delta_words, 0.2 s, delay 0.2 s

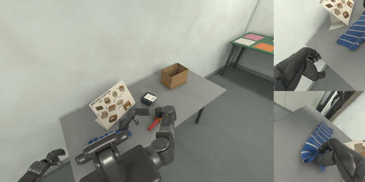R -191 1043 629, -5 100 -2, -89 -5 -44, 0, tips 15 43 122, 20 59 125, 4 57 125, -12 53 122, -28 55 109. L -608 942 370, -1 99 10, 15 10 -98, 45, tips 15 -17 124, 21 -77 125, 4 -77 125, -13 -78 122, -27 -79 109. Base. Camera 1876, -5 67 74, 100 8 0

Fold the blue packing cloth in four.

R left 12 up 28 near 6 tipaway 1 tipright 2 close 1t504528485i500481492m501492497r500500500l501500500 L right 0 close 1t500500500i500500500m500500500r500500500l500500500 B500500500
